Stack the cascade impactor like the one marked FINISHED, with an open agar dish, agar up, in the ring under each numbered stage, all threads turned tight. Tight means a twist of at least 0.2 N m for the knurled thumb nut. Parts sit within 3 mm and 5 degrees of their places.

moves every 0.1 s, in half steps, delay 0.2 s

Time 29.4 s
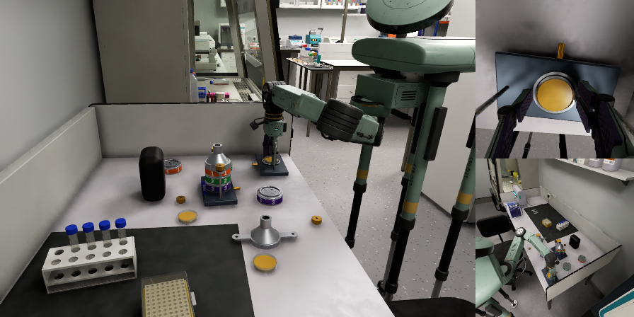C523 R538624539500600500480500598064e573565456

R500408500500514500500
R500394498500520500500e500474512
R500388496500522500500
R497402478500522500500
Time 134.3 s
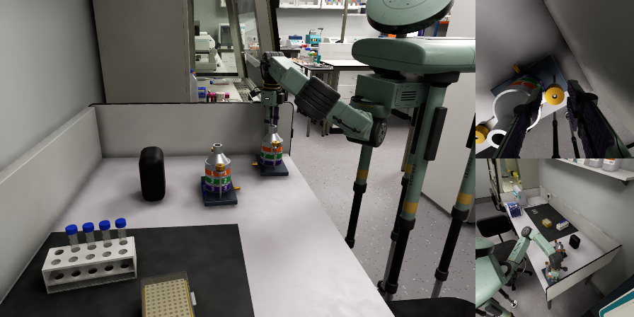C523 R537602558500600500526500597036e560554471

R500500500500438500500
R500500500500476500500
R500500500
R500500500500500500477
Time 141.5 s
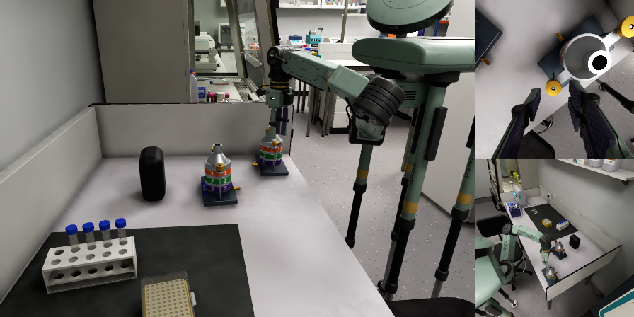C523 R540596522500600500547500588040e594553451

R500524500
R500518500
R500512500500500500473
R500506500
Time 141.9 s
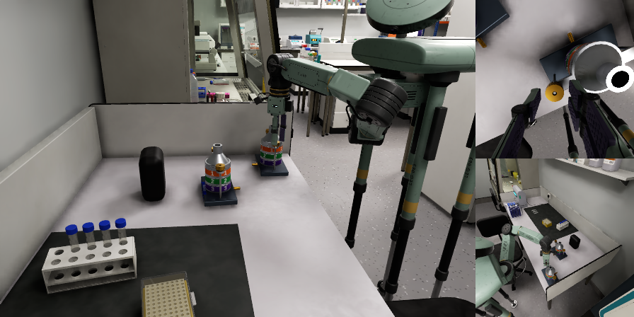C523 R540601522500600500536500593040e595553451

hold
hold
hold
hold
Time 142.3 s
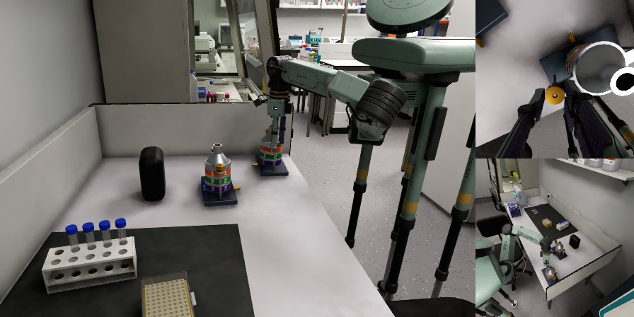C523 R540602522500600500536500593026e595553451

R500500500500508500500
R500500500500546500500
R500500500500586500500
R502500498500606500500
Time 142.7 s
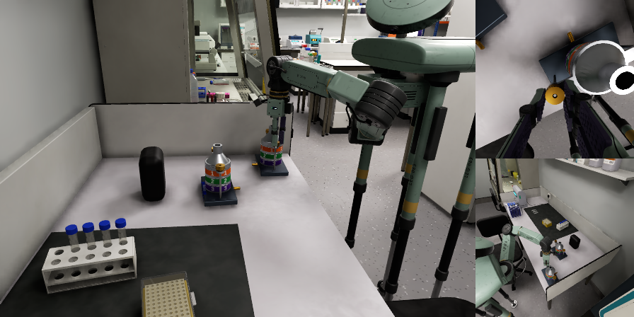C523 R540602522500600500548500588025e593556450

R502500498500610500500e478538493
R502500498500610500500e496508498
R502500498500610500500e500502500
R502500498498612498500e498500500
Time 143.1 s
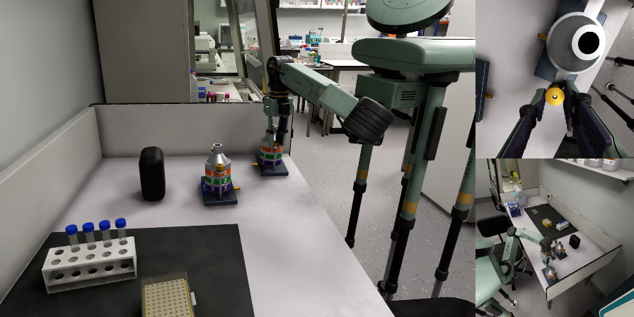C523 R539602522499600500596500528025e588563449

R500500498498612498500e500494502
R500500498498612500500e496504500
R500500496500614500500e496508498
R500500496500614500500e500500500
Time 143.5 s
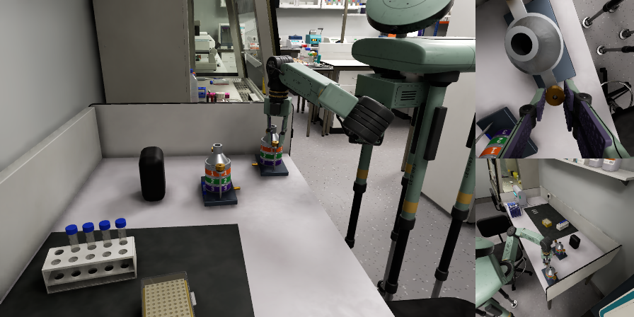C523 R539602522499600500582501442026e588564449

R500500498498612500500e504490502
R500500500498612500500e500496502
R500500498498612500500e498498502
R498500500500610500500e502492502
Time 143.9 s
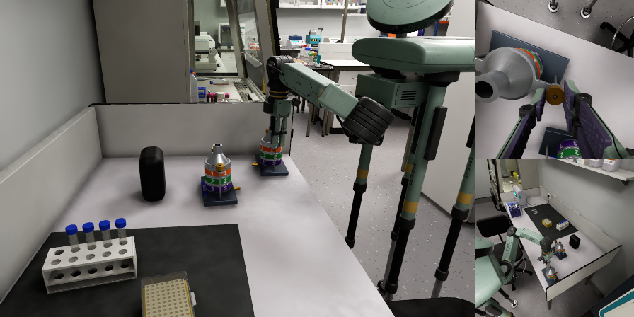C523 R539602522500600500523500403026e588563449

R500500500500602500500e494506500
R500500500500566500500
hold
hold
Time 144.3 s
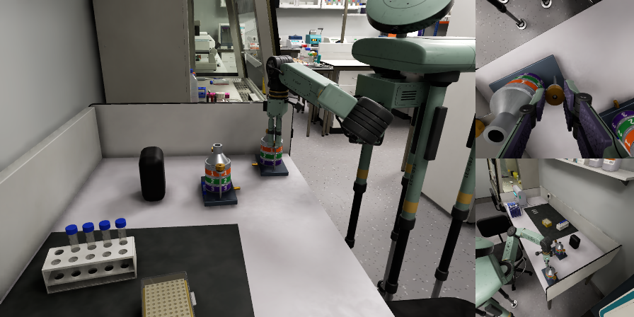C523 R539602522500600500458500409025e587565449

hold
R500500500500548500500
R500500500500586500500
R498500500500564500500
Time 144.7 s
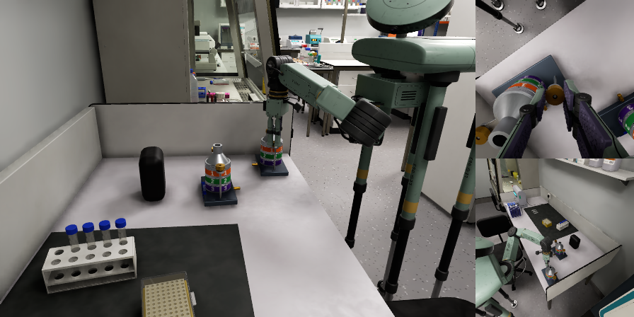C523 R539602522500600500444500417026e585567449

R500500500500524500500
hold
hold
R498500500500500502511
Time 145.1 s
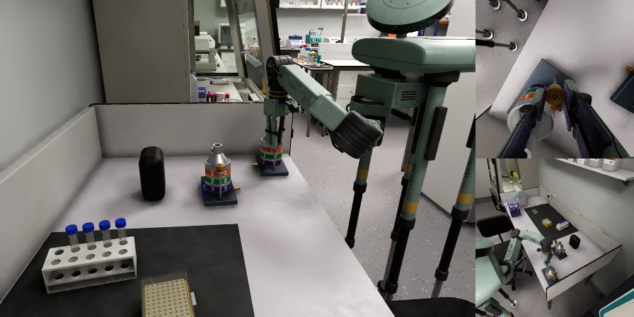C523 R539602522500600500423500436025e581573449

Re504494500
hold
hold
R502498500
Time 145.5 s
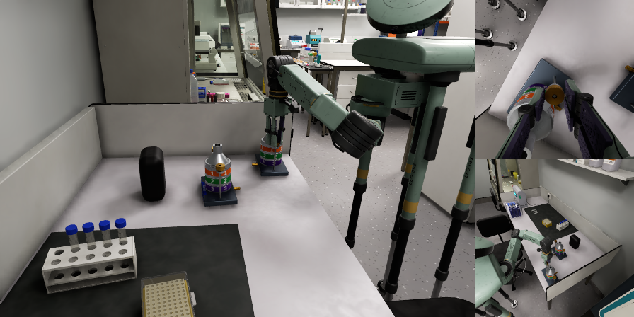C523 R539602522500600500423500436035e582572449

R502480500
R502456500
R510432502
R518418502500500500540e506452514
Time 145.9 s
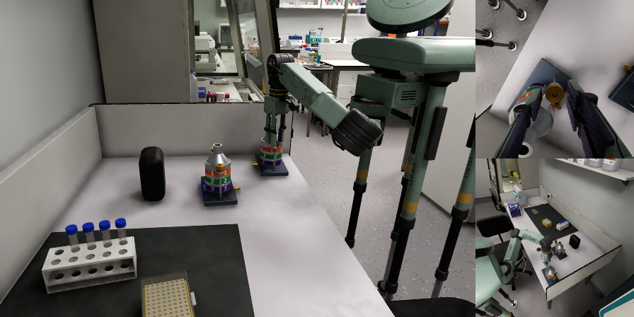C523 R539597522500600500423500436036e582569449

R524410503500500498540e510446516
R524414503500500498540e510450516
R518434502500500500540e508462512
R512456500500500500540e508472508
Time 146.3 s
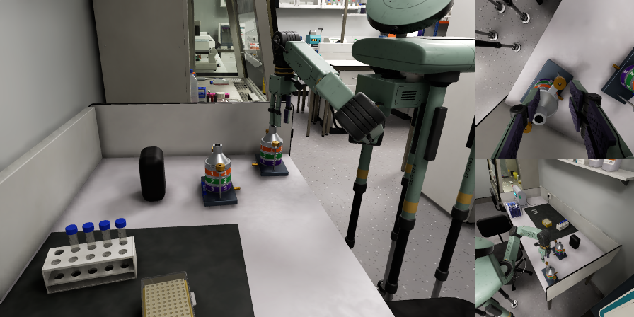C523 R544577523500600500423500436055e584559452

R508478500500500500540
R502494500500500498540
R500500500500500498540
R500502500500500500534
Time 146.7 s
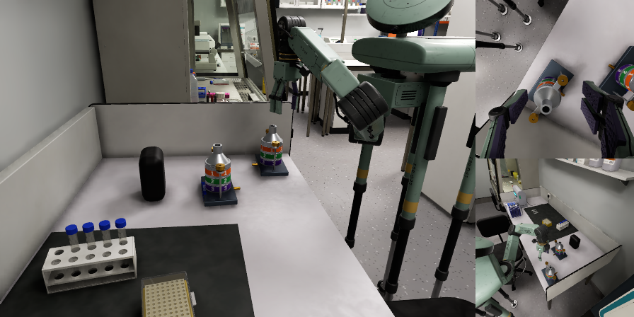C523 R546573522500600500423500436090e585555454

hold
R500500500
hold
hold
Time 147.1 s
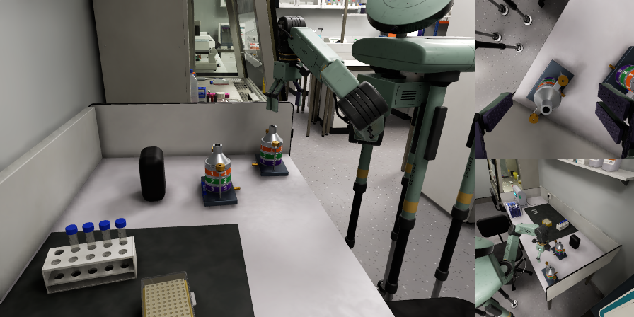C523 R546573522500600500423500436119e585555453

hold
hold
hold
hold
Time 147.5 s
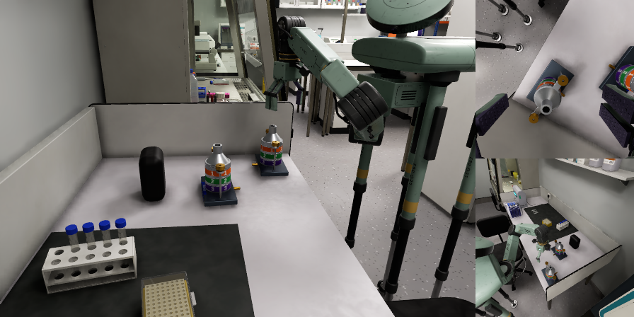C523 R546573523500600500423500436120e585555454

hold
hold
hold
hold
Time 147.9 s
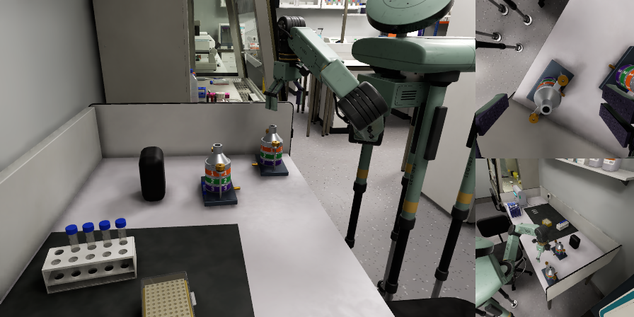C523 R546573523500600500423500436120e585555454

done
